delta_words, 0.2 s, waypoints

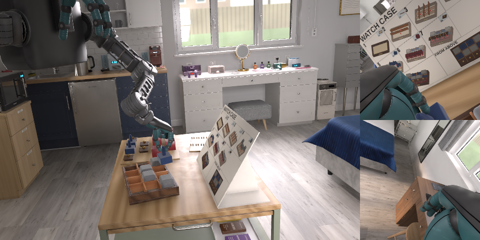R -192 -17 625, 0 100 0, 91 0 -41, 96, tips 15 -12 123, 21 106 124, 4 106 125, -13 107 122. L -97 436 1128, -4 100 9, -94 -1 -34, 9, tips 15 -32 125, 24 -56 126, 7 -58 126, -10 -41 60. Base. Camera 590, -2 28 96, 100 7 0

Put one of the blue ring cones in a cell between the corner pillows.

R right 0 tipaway 0t500500500 L left 9 down 11 near 30 cw 2 tipright 2 close 9t501495499i500501499m500502499r500500501 B500500500
